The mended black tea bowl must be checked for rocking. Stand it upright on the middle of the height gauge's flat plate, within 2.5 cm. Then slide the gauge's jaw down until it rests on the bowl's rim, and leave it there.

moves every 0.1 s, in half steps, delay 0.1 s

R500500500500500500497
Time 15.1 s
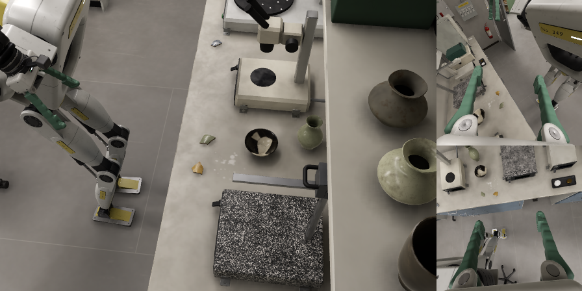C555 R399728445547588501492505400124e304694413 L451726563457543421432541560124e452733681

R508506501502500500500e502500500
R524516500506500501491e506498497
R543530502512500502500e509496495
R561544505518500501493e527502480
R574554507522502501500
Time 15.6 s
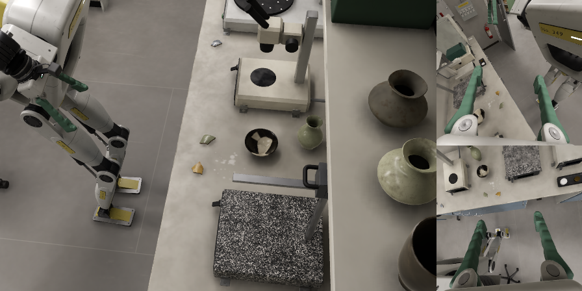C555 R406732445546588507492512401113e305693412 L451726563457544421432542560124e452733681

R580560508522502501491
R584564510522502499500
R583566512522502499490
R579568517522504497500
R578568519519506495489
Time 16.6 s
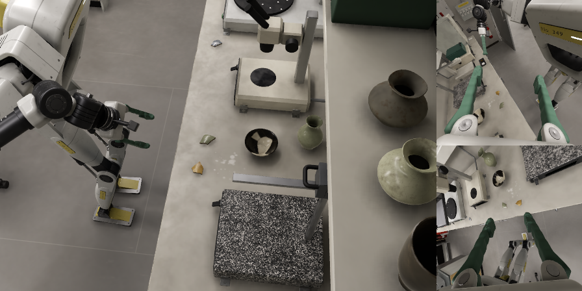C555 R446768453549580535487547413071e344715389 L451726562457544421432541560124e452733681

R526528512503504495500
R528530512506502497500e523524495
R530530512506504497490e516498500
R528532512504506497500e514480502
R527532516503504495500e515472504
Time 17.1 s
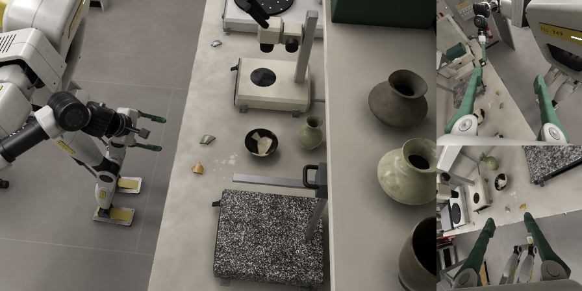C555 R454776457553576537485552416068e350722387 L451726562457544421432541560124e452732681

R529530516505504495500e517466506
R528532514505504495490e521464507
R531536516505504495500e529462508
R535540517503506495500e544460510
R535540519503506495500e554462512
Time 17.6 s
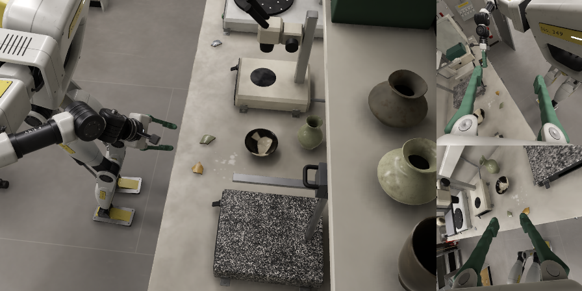C555 R461786461557573538483556419051e357711389 L451726563457544421432541560124e452733681

R535540521503506493490e559466514
R537542521503508491500e569468518
R539548520503508493500e582472524
R542548522503508493493e591480529
R544550524503508491500e593498529
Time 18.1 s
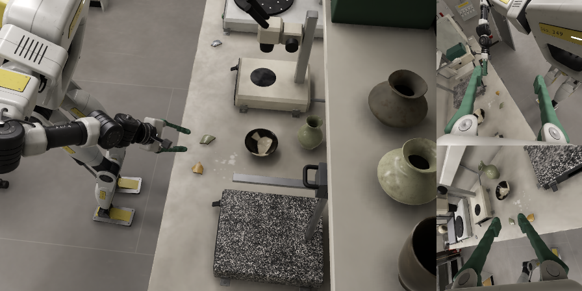C555 R472798467562569536480558421039e376700395 L451726563457544421432541560124e452733681

R546550524503508491500e591520527
R546554525501508492500e586536522
R552554527499508490500
R556560526499510490500
R563564529499512492500
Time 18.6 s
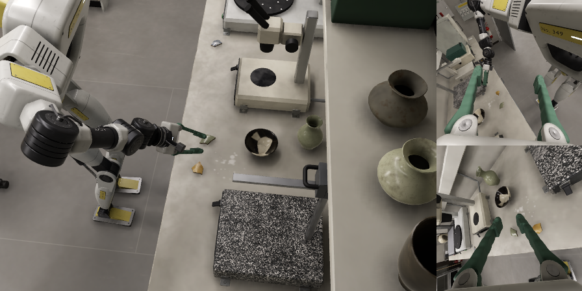C555 R485814474570564531478560423034e402706403 L451726563457544421432542560124e452732681

R567566532499512490500
R571568532499510490500
R573566530499510490500e573576554
R569558526497510490500e558570548
R560550521497510492500e545560544
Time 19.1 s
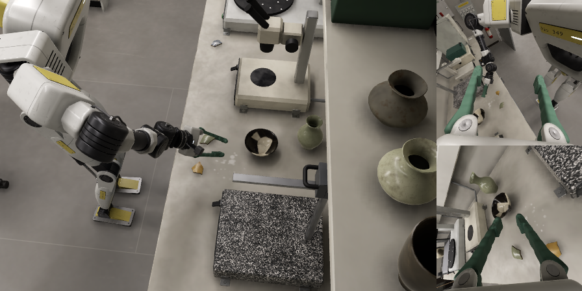C555 R504832483577559523475561425034e426724417 L451726563457544421432541560124e452732681

R549536515497508494500e529550532
R536524511497504496500e517536522
R521514505499502496500
R510506501
hold
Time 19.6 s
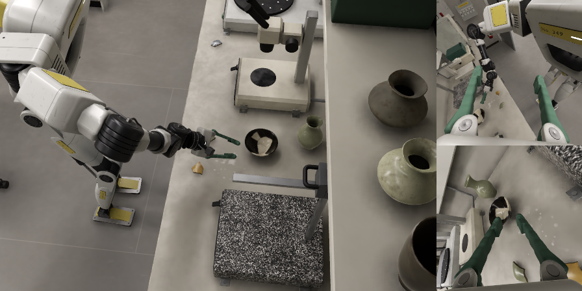C555 R514840487581556518474561425034e433736424 L451726563457544421432542560124e452732681

hold
hold
R502496500 L500502500
L502508500
Re501502494 L502516500e506520499
R500498500e502508488 L502524500500500502500e510532499
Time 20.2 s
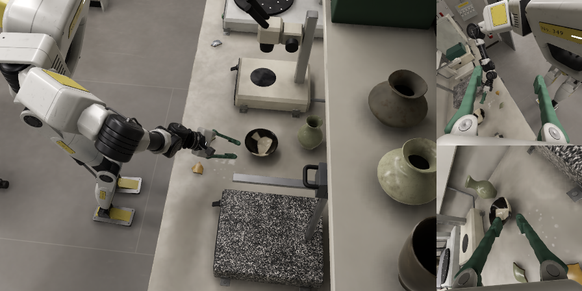C555 R514840486581556518474561425034e433736425 L451727563457543421432542560124e452733681

Re500510484 L502528500e512538498
Re499508482 L500526500e512536500
Re500512484 L498534500e512542500
Re497516482 L498536500e512548498
Re495514482 L498534500e512546498
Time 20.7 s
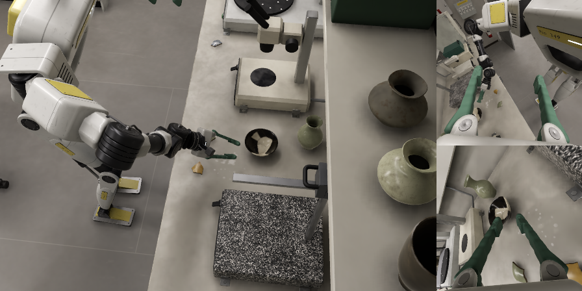C555 R514840486581556518474561425034e434739421 L451736563457543421431541560124e455744681

R500500500e496516486 L500540500e510546499
R500500500e494514489 L500536500e508544499
Re497514490 L498534500e508540499
R500502502e497514490 L498532500e508538499
R502500500e495512493 L500526500e506532499
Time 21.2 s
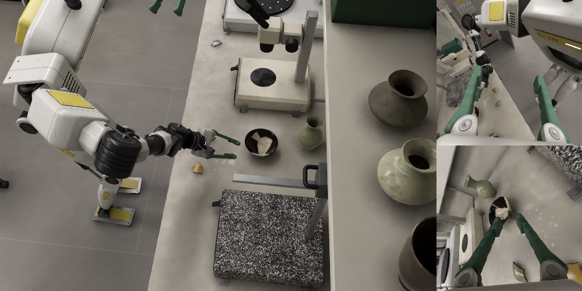C555 R514840487581556518474561425034e432743417 L451747563457543421431541560124e458756681

Re497510494 L500522500e506526499
L498516500500500498500e504518499
R498504500 L498510500e502510500
R500502500 Le500504500
hold
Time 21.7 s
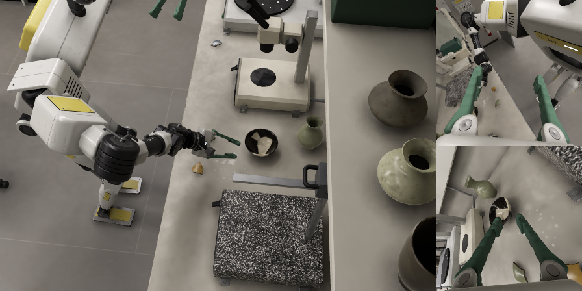C555 R514840487581556518474561425034e431745415 L451751563457544421432542560124e459762680

hold
R502504502
R515512506e508522501
R532524509e513540506 Le500500500
R550538513498500502500e528540522
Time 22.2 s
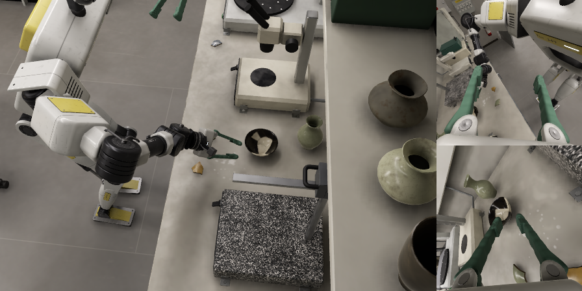C555 R516842487581556518474561425034e432747415 L451751563457544421432542560124e459762680

R563546515
R561546515
R557536514
R544530510e520538523
R533524505e505546505
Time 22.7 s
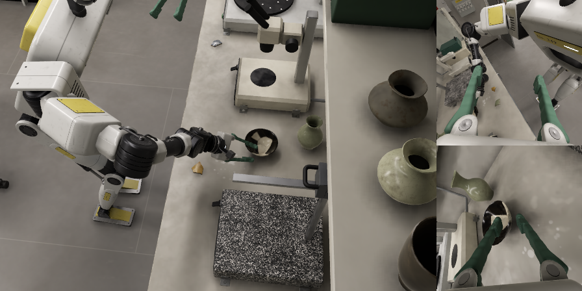C555 R532853491580557517473560425034e441756424 L451751563457544421432542560124e459763680

R523520503e500542502
R517514504e500528502
R509506503
hold
hold
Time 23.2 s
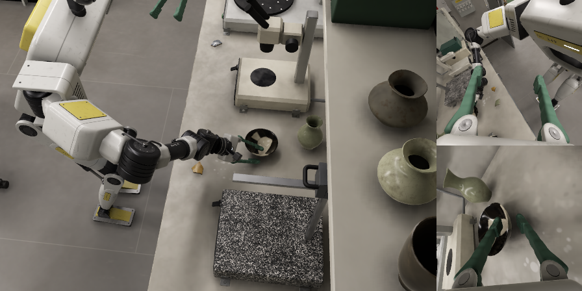C555 R537857492580557517473560425034e442765426 L451751563457544421432541560124e459762680

R500500500500502500466
R500500500
L500500500
hold
hold
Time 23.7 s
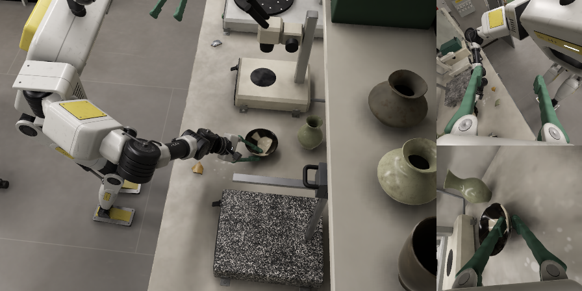C555 R537857492581557517473560425008e442765426 L451751563457543421432541560124e459762680

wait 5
R500498500
hold
hold
hold
R500486498
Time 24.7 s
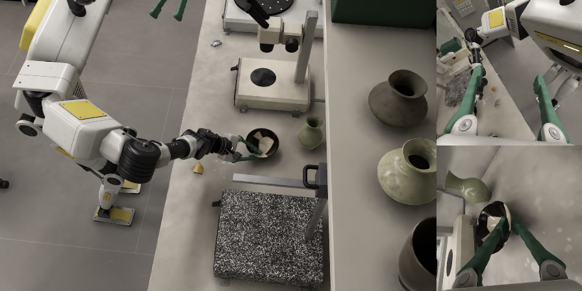C555 R537857492581557516473560425004e442765426 L451751563457543421432542560124e459762680

R499470494
R495456482500504500500
R491446467500508500500
R488442445500510500500
R485442427502512500500e454470448
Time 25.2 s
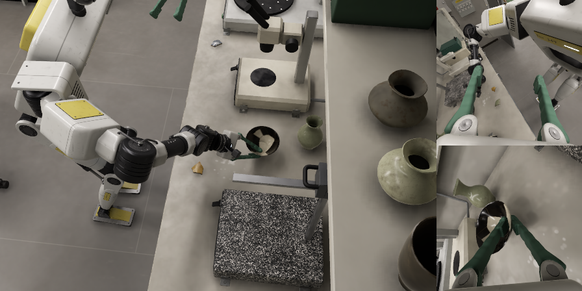C555 R536848488581557514471560426004e439759422 L451751563457543421432541560124e459762680

R481450414502514500500
R480458408500514498500
R482466408500514498500
R482472406500516500500
R482476404500516500500e446490462
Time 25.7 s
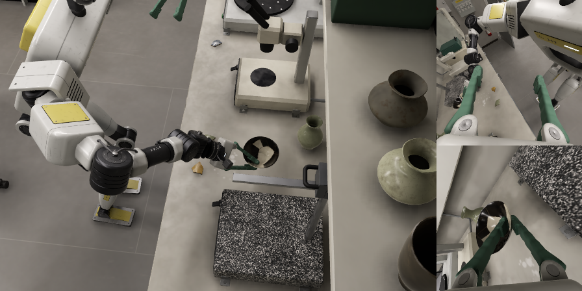C555 R531835465583556504462561430004e425751409 L451751563457543421432542560124e459762680

R482480404500516500500e447498459
R483484401500516500500e448500465
R483486399500518500500e451498471
R483490399500520500500e455504472
R485494401500520500500
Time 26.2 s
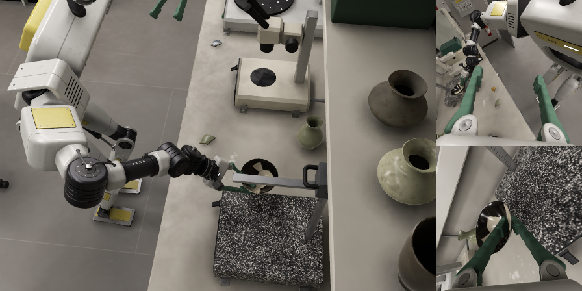C555 R527830437582557491451560437004e411750398 L451751563457543421432541560124e459762680

R485502401500520500500
R487504401500522498500
R489510413500522498500
R491516428498522500500
R494522448498520500500
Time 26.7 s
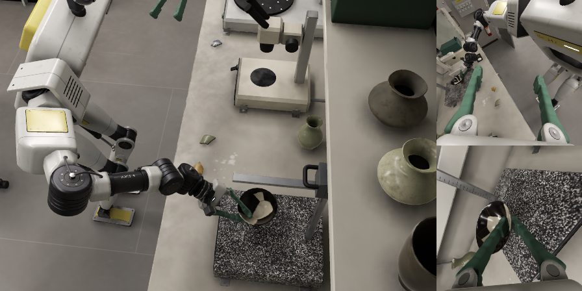C555 R523831411579556475440561448004e402751394 L451751563457543421432541560124e459762680

R497522468500514500500
R499518482500510500500
R499514494500506500500
R500508500
hold
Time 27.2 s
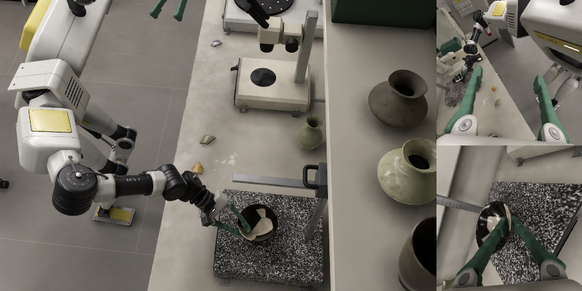C555 R522836402575557465434560455004e405753395 L451751563457544421432541560124e459762680

R500498500
hold
hold
R500504500
R500508500
R500510500500500498500
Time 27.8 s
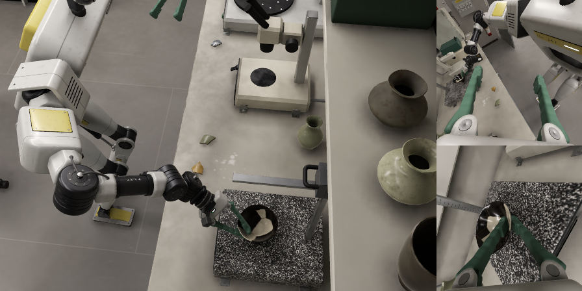C555 R522837402575557465434560455004e405753395 L451751563457544421432542560124e459762680

R498510500
R498510500e497510496
R498510500e498510498
R500510500e502504498
R500512502e504502499
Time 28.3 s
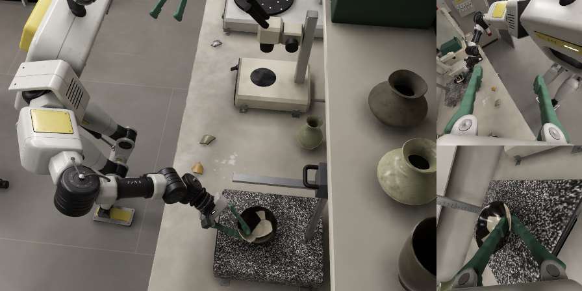C555 R522840402575556465434561455004e406755395 L451751563457544421432541560124e459762680

R500500500
hold
hold
hold
hold
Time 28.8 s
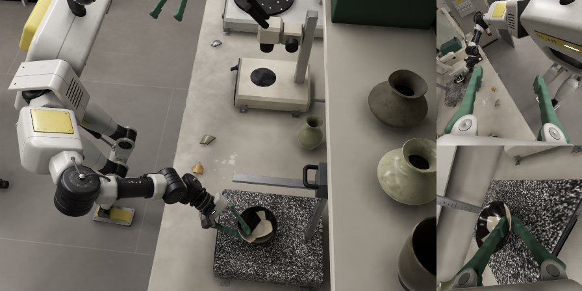C555 R522840402575556465434561455004e406755395 L451751563457543421432541560124e459762680

hold
R500500502500500500528
hold
hold
hold
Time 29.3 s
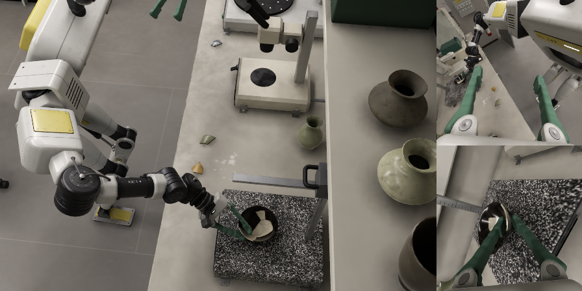C555 R522840402575556465434560455020e406755395 L451751563457543421432542560124e459762680

hold
hold
R496496499
R484482500
R472466502502500500500
R464446505504502497500
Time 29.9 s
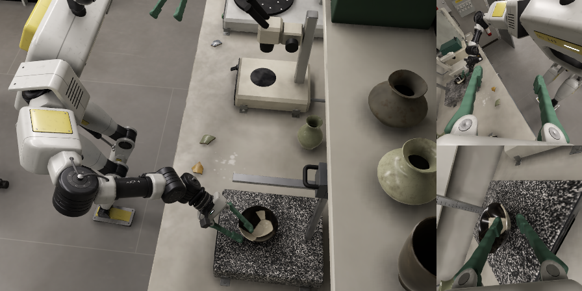C555 R521838402575556465434560455034e404754395 L451751563457543421432541560124e459762680

R470430513509504495500
R494418525515508492500
R517410536517510489500e505474507
R532408540515508490500e522470513
R534408537513506492500e531460518
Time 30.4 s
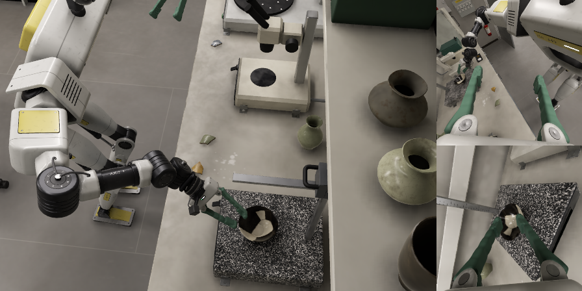C555 R517818407577554467436569465034e397749392 L450751563457544421432542560124e459762680

R536406535513506494500e532458522
R533408532511506494500
R535408529511508492500
R536406527511508492500
R538406523511506492500
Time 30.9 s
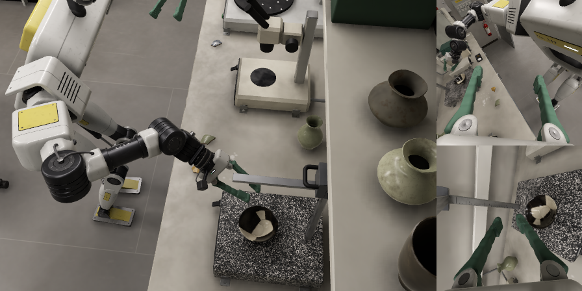C555 R526793417579553469440577478034e404737398 L451751563457544421432541560124e459763680

R535404519511506492500e522462525
R534404511511506492500e522466525
R535404503511508492500e518464526
R533404493513508492500e514466524
R528406486513508490500e507470519
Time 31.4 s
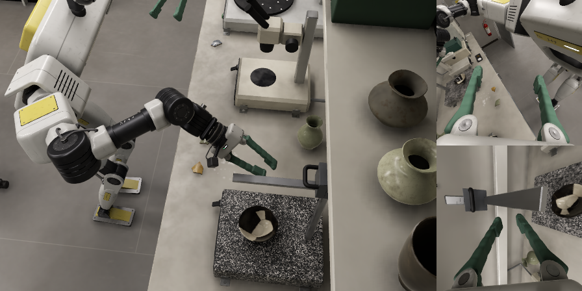C555 R536766421581550469445583490034e411726405 L451751563457544421432541560124e459762680

R520420473511508490500e502480512
R515436465511506492500
R509458468509504495500
R504474475505504495500
R502486486
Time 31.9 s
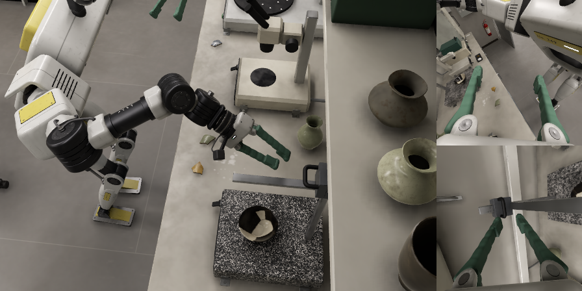C555 R541746414582548470450587503034e411721408 L451751563457544421432541560124e459763680

R501494494500502498500
hold
hold
hold
hold
R500502498
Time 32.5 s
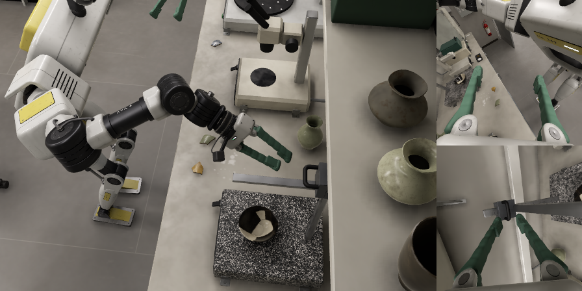C555 R541744412583547469452587505034e411721408 L451751563457544421432541560124e459763680

hold
R500502500
hold
hold
R517510491500500500497
R536520483500500500495
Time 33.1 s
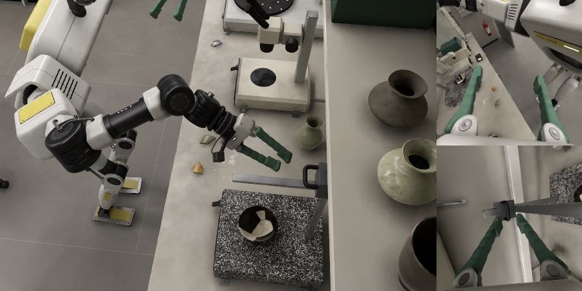C555 R542745411583547469452588505034e410721408 L451751563457544421432542560124e459763680

R551528478
R555530478
R548526481
R536520487
R525512492
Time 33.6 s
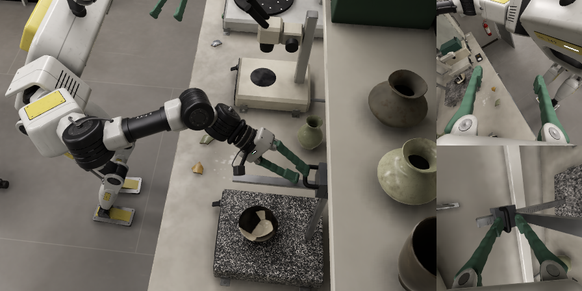C555 R555752406582548469451587505029e418723412 L451751563457544421432541560124e459763680

R515508494
R508504497
hold
hold
R500500500500500500471
R500500500
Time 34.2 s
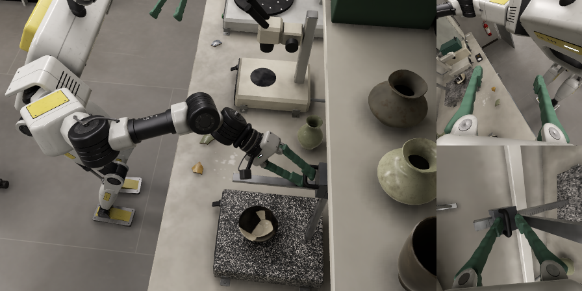C555 R558754405583547469452587505029e421725414 L451751563457544421432542560124e459763680

hold
hold
hold
hold
R494508501
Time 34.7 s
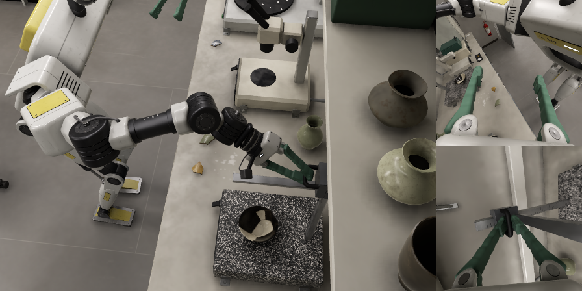C555 R559753405583547469452588505009e421724414 L451751563457543421432541560124e459763680

R494520501e499516490
R494536501
R494564501
R494584501
R494596501
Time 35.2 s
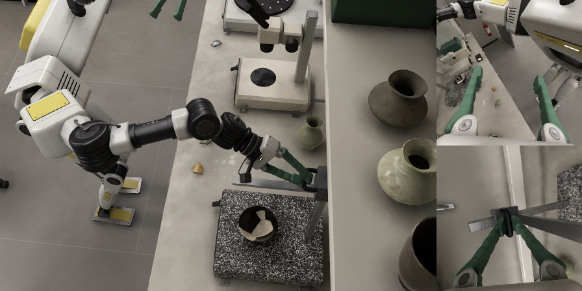C555 R559759405583546469453588504009e421728412 L450751563457543421432542560124e459762680

R494602501
R494608501
R494608501
R494608499e502546488
R494608499e504548489
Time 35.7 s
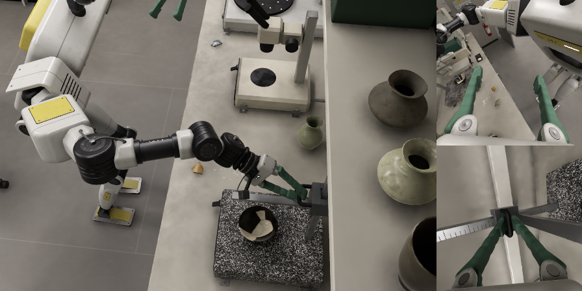C555 R559782405584545469454588504009e421737409 L450751563457543421432542560124e459762680

R492610499
R492608499
R490610499
R488608500
R486598498
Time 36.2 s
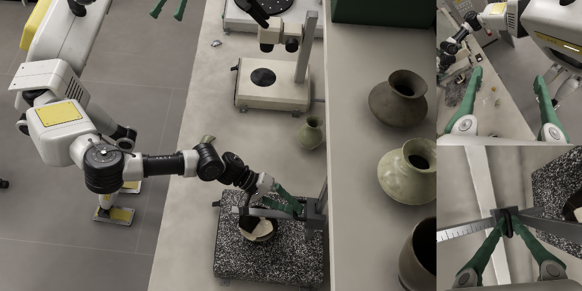C555 R560805405584546469453588504005e423747408 L451751563457543421432541560124e459762680

R486586498
R486570498
R486558498e497526494
R486542498e497520496
hold
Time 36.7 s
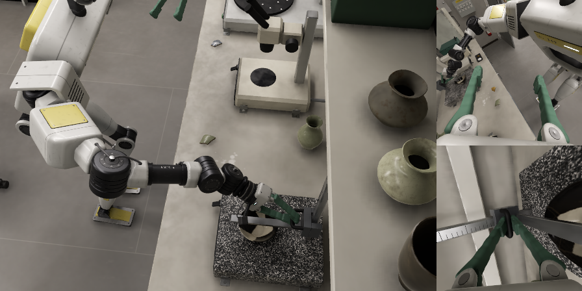C555 R560819405584546469453588504005e425755408 L451751563457543421432541560124e459763680

hold
hold
hold
R486526498
R486530498
R486534498
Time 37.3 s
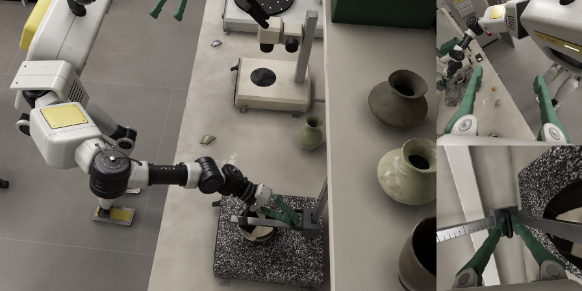C555 R560820405584546469453588504005e426755408 L451751563457543421432542560124e459762680

R486534498
R486532498
R486532498
R486534498
R500500498500500500500
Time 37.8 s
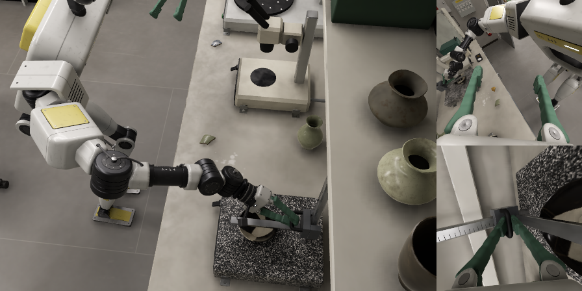C555 R560822405584545469453588504005e426756409 L451751563457543421432542560124e459762680

hold
hold
hold
hold
hold
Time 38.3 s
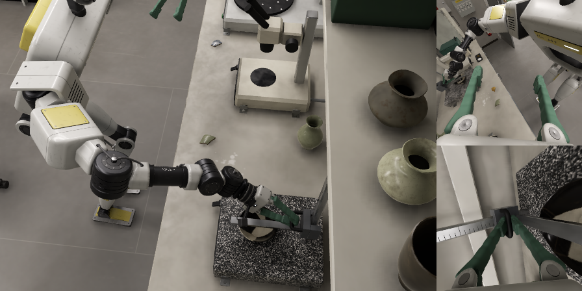C555 R560822405584545469453588504005e426756409 L451751563457543421432542560124e459762680

R500502498500500500523
hold
hold
R500500500
hold
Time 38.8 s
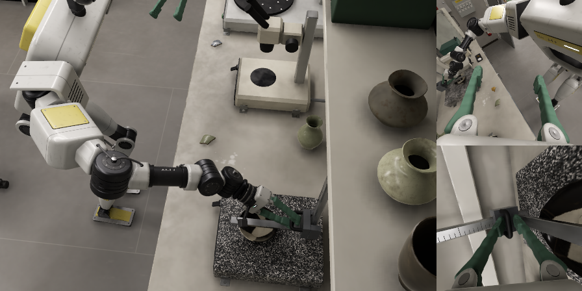C555 R560822404584545469453588504026e426756409 L451751563457544421432542560124e459762680

hold
hold
R487492506
R470484513500500500504
R446470520
R425458525500500500517
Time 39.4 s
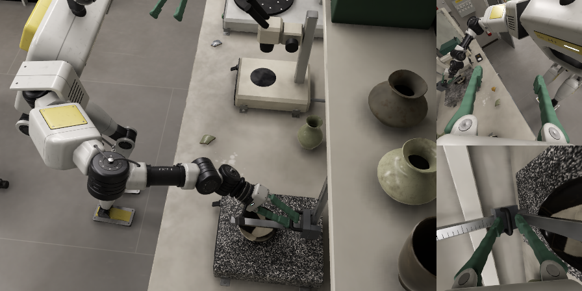C555 R556820406584545469454588504030e423755407 L451751563457543421432541560124e459762680

R418450530
R418448530500500500516e436484465
R429450527
R442456521500500502506
R458466516
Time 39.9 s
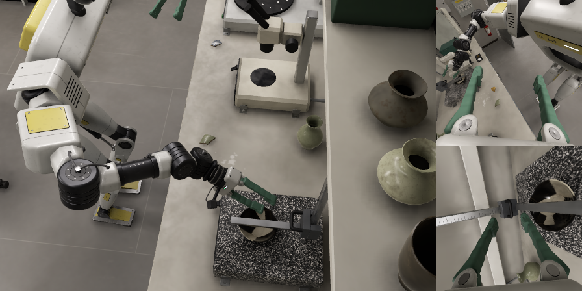C555 R535807413584545469454589504057e407749397 L451751563457543421432542560124e459762681

R471476512
R485486506
hold
hold
hold
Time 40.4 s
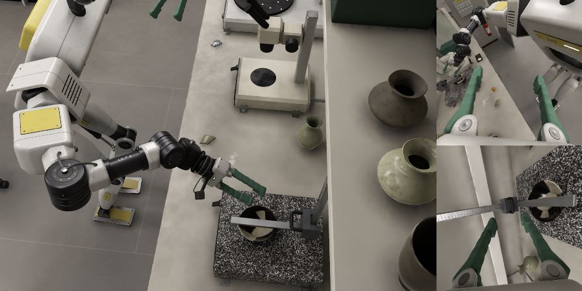C555 R528801416584546469453588504061e403746395 L451751563457543421432542560124e459762680

hold
hold
R500500502
hold
hold
hold
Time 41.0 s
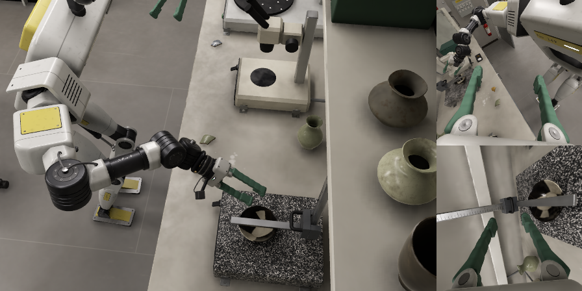C555 R528801416584546469453588504061e403746395 L451751563457544421432542560124e459762680

hold
hold
hold
hold
hold
